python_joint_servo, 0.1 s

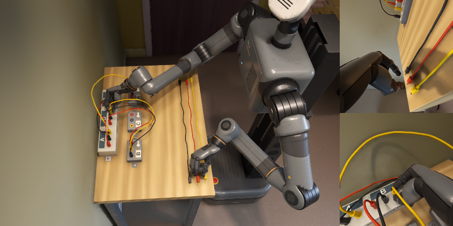R joints 32 14 -37 84 3 -63 106, 692 -24 80, 32 59 -74, 74 -64 -20, 0, tips 9 37 122, 24 53 124, 6 45 64, -14 43 57. L joints -16 55 -56 133 -47 -99 60, 319 293 49, 8 70 -71, -97 -10 -22, 7, tips 17 -30 124, 25 -63 125, 6 -44 75, -13 -41 67. Torso joints 661. Base. Camera 480 724 1187, -4 -54 -84, -100 6 1
right.servo_j([0.554, 0.244, -0.639, 1.458, 0.050, -1.108, 1.857])
right.gripper.move(0.000)
right.move_thumb(0.009, 0.037, 0.122)
right.move_index(0.024, 0.053, 0.124)
right.move_middle(0.006, 0.045, 0.064)
right.move_ring(-0.014, 0.043, 0.057)
left.servo_j([-0.279, 0.957, -0.974, 2.328, -0.825, -1.736, 1.047])
left.gripper.move(0.007)
left.move_thumb(0.017, -0.030, 0.124)
left.move_index(0.025, -0.063, 0.125)
left.move_middle(0.006, -0.044, 0.075)
left.move_ring(-0.013, -0.041, 0.067)
torso.move(0.661)
base.move(0.000, 0.000, 0.000)

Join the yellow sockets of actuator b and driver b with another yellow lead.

right.servo_j([0.569, 0.289, -0.656, 1.425, 0.168, -1.016, 1.742])
right.move_thumb(0.021, 0.066, 0.109)
right.move_index(0.022, 0.026, 0.108)
right.move_middle(0.006, 0.044, 0.064)
right.move_ring(-0.013, 0.043, 0.057)
left.servo_j([-0.272, 0.951, -0.972, 2.322, -0.814, -1.735, 1.038])
left.gripper.move(0.006)
